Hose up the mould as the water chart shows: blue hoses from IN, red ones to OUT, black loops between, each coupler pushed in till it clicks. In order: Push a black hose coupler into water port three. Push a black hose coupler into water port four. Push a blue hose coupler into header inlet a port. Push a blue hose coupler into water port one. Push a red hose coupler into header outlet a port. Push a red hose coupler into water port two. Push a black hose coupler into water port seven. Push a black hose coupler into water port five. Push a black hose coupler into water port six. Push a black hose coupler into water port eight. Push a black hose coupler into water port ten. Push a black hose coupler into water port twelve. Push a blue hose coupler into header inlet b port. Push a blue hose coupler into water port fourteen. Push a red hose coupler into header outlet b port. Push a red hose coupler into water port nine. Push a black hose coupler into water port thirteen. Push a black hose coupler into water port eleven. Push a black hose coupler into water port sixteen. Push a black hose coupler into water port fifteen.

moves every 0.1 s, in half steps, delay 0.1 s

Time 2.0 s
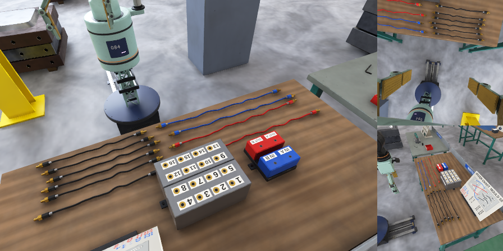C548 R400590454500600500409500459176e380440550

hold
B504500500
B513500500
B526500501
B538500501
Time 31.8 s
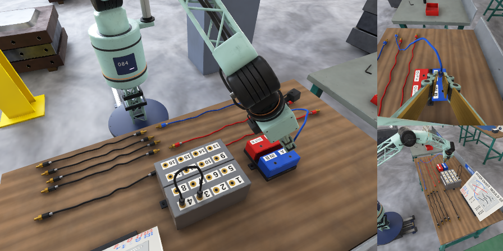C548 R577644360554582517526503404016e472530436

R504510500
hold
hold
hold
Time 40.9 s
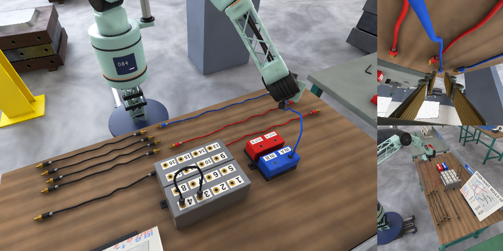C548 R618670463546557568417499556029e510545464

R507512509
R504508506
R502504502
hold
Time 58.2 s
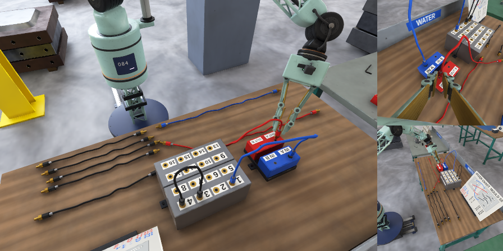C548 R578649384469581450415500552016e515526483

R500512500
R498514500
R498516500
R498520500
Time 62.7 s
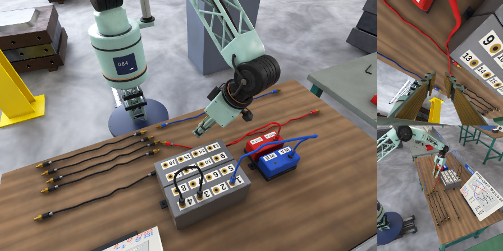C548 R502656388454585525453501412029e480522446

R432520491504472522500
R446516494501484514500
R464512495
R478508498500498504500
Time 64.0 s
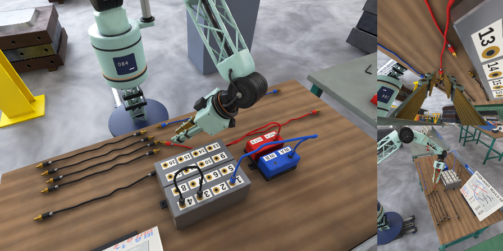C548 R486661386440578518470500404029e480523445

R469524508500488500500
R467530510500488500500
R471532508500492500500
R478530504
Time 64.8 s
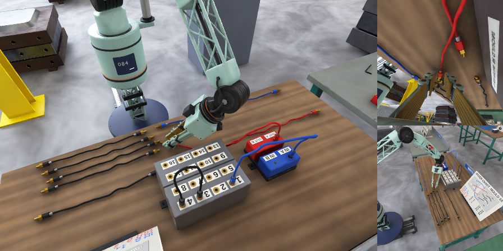C548 R476672389438577514478500402029e478523444

hold
hold
R500500500500498500470
hold
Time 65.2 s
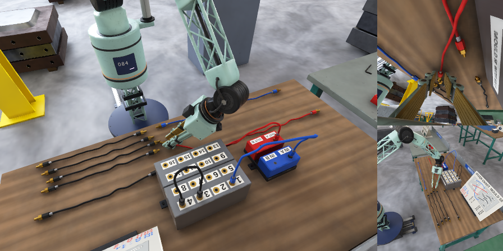C548 R476672389438577513479500402029e478523444

hold
hold
hold
hold
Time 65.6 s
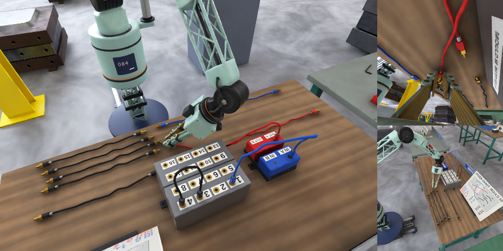C548 R476672389438577513479500402016e478523444

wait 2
R500490498500502498500
R502480498498504496500
R507462492497512488500
R515448483494524479500
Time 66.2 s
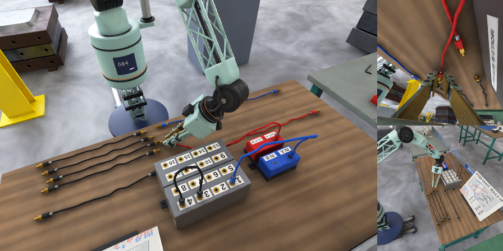C548 R476669389440579514477500403016e476519445

R526436472490538469500
R537432463485548461500
R543430457479552456500
R546430453475554456500
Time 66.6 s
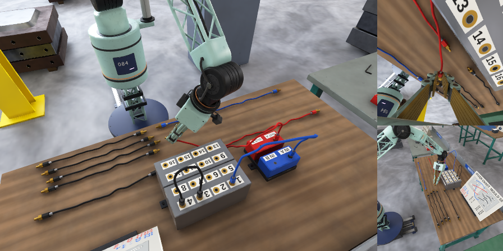C548 R483656382463591519450498413016e462504445

R548432445469556460500
R548436441467558463500
R549440437464558467500
R547442433462558473500
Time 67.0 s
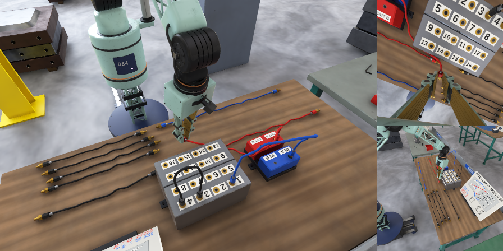C548 R493642371493600506419498441016e451489451

R545448433459552479500
R543458435459546485500
R536472441459536487500
R532484444459526491500
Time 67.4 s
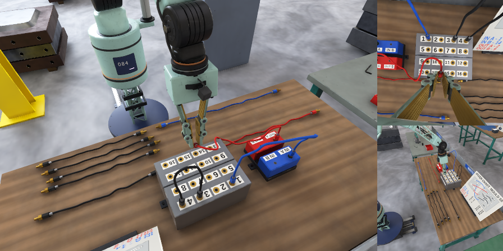C548 R501633358504598483404499472016e450482457

R525494454460516493500
R523500462464508495500
R518502469470504496500
R514502475476504496500
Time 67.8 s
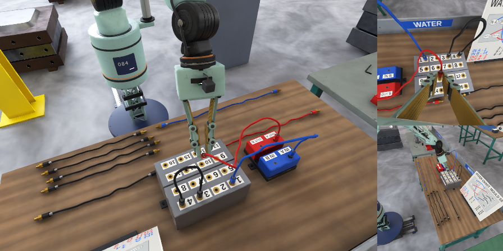C548 R508631347506589455401499486016e454480462

R510504479480504499500
R512504479480502499500
R512504479480502499500
R511502481482504499500
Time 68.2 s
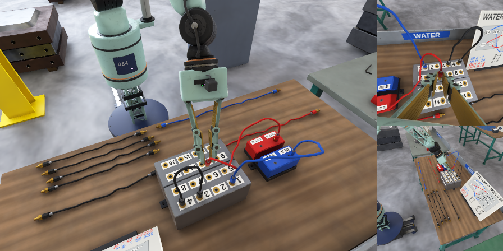C548 R510632343506583444401499488016e456481462

R512502479482504499500
R512502479482504499500
R514504475480504499500
R516506473476504498500
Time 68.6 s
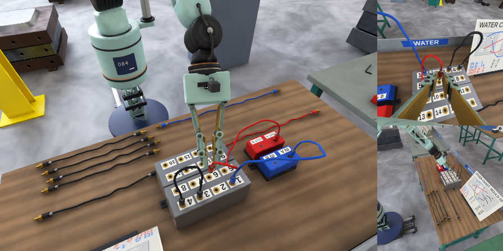C548 R512632339506576435400499491016e460484461

R516512471476504498500
R514518473478502498500
R512520479484502499500
R507520486490500499500
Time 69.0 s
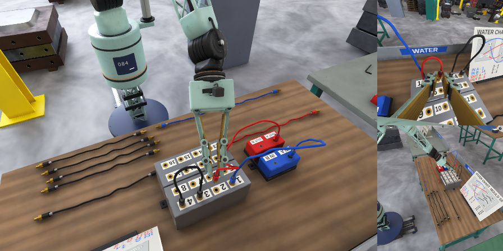C548 R515636332504564424400499494016e466492458

R502514494
hold
R500502500
hold
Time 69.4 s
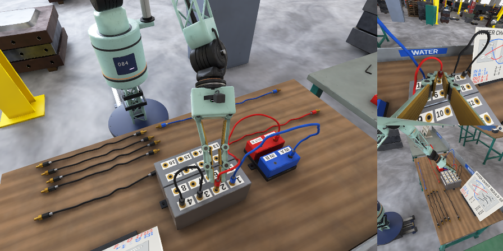C548 R516638331505562422400499494016e467494457

hold
hold
hold
R498506500498498498500
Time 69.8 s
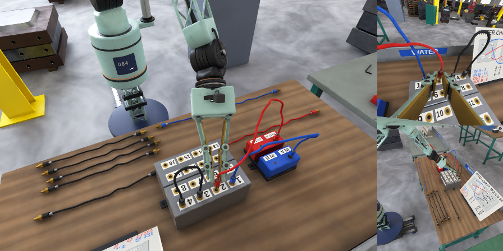C548 R516638331505562422400499494016e467494457

R498512500498496496500
R500516500
R500514500
R500512500
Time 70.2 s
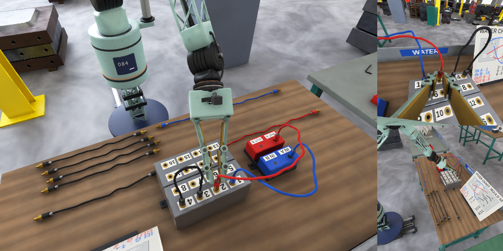C548 R515640331507561421400501492016e467495456

R498514500
R500516502
R500520500
R500522500
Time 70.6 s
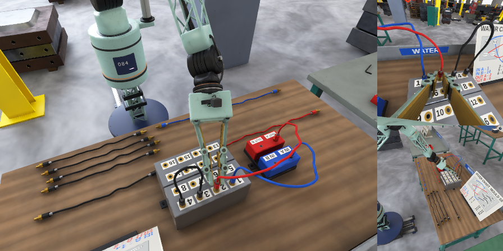C548 R515642331507561421400501492016e468496455

R500524500
R500526502
R500528500
R500526500
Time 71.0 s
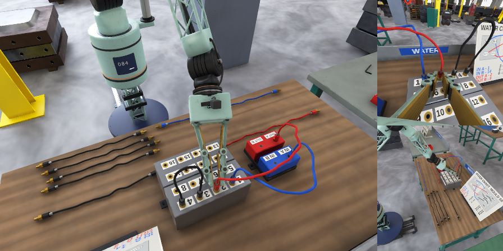C548 R515645331507560420400501492016e469499454

R500518500
R500510500
R500502500
R500500500
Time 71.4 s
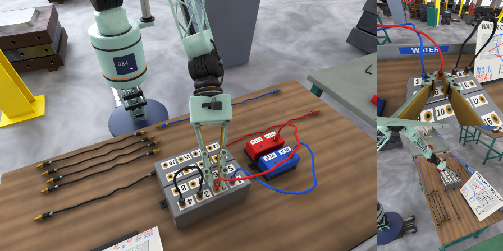C548 R515645331507561421400501492016e468498454

hold
hold
R500500500498500500510
R500500500500500500500
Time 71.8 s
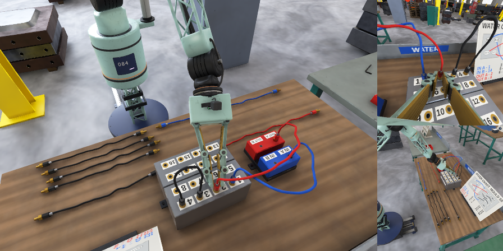C548 R515645331507561421400501492016e468498454

hold
hold
hold
hold
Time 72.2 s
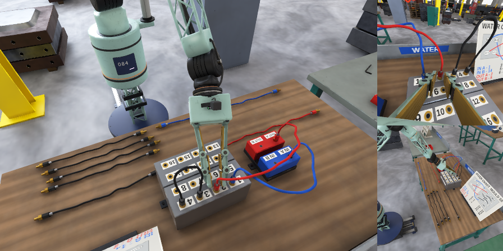C548 R515645331507561421400501492027e468498454

R500496504
R497488510
R495480518502502500500
R490474523506506500500
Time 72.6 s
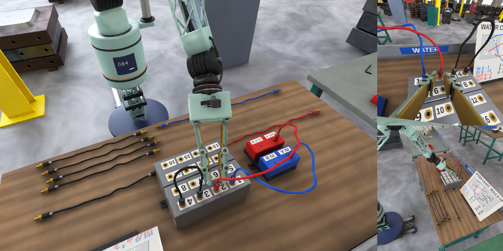C548 R515642333507561421400501492026e468495456

R484472523508510501503
R476476520512514501500
R473488514516518501500
R471494510518520501500
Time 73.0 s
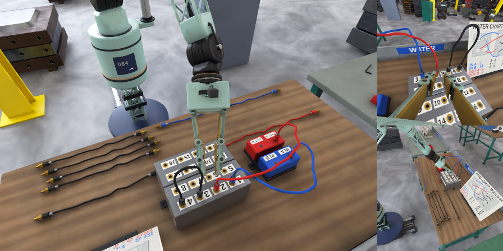C548 R510637337500567426400502502026e466489460

R469496508520520499500
R467498508520522499500
R466498505520522499500
R465500507522524498500
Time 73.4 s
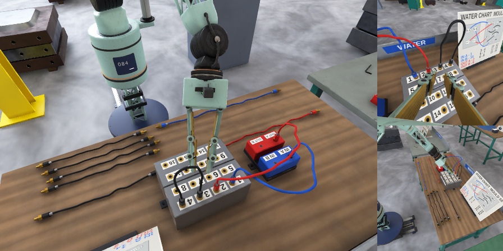C548 R503637339490577436401501517029e463488460

R461496507522526496500
R459496509525528494500
R453496511527532492500
R445496512531536488500
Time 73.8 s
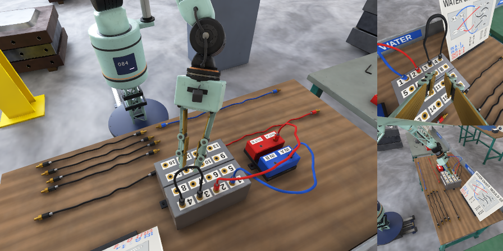C548 R494636341483587453407502537029e459488457

R443496514533538484500
R435496513536542479500
R427498515538544475500
R419504514543538467500
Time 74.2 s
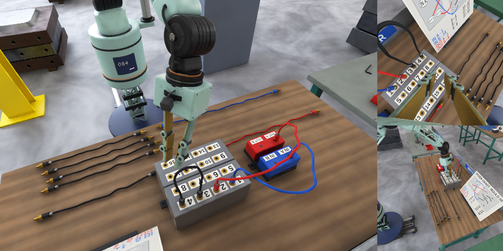C548 R481635344486597480423502564029e447489449

R417512512545532461500
R417520508545528455500
R423526504544522449500
R426538503542520445500
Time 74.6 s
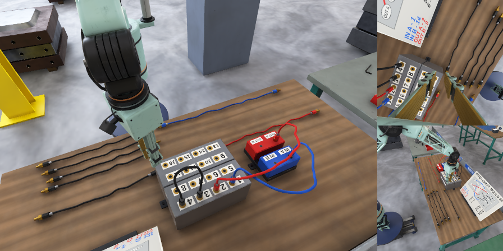C548 R464638346514598510438501579029e425495435

R428550501542520441500
R436558499541520439500
R442562498537520439500
R454562499530520444500
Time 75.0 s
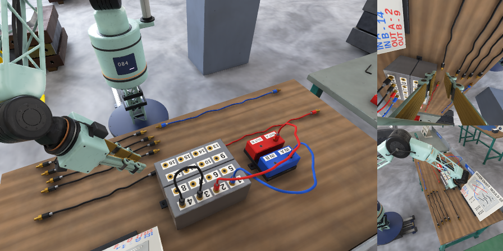C548 R451649346554579530450500587029e399516418

R466562503524516452500
R485554509517512465500
R499548512510508479500
R507536513505504490500
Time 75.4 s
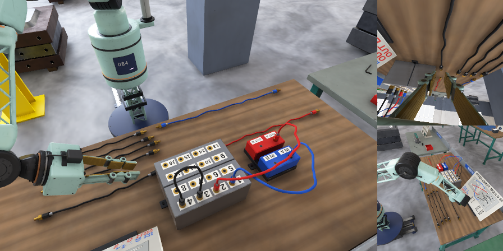C548 R447661347574559534458500591030e386535410

R507524511
R506512506
hold
hold
